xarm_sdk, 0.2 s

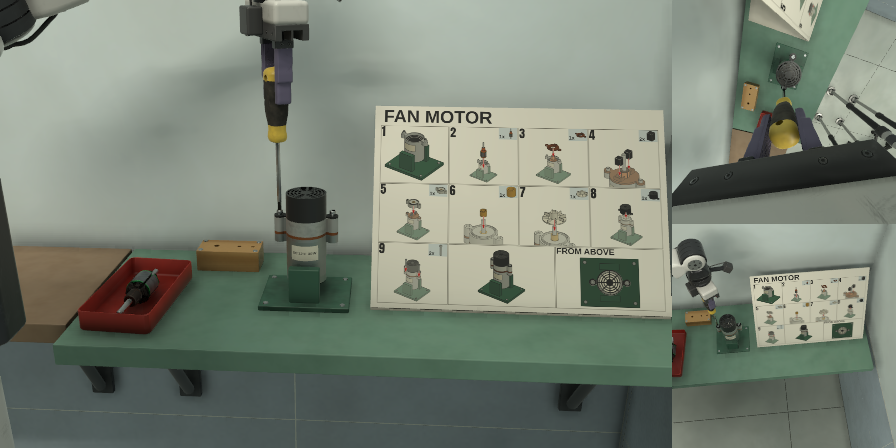R 696 -288 302, 0 1 -100, -87 -49 -1, 32. Camera -285 -422 472, 94 5 -34, 6 -100 0
arm.set_servo_cartesian([695.6, -288.4, 302.0, -179.6, 0.2, -60.8])
arm.set_gripper_position(248)

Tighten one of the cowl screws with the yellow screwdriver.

arm.set_servo_cartesian([696.7, -288.4, 300.0, -180.1, 0.2, -91.7])
arm.set_gripper_position(178)
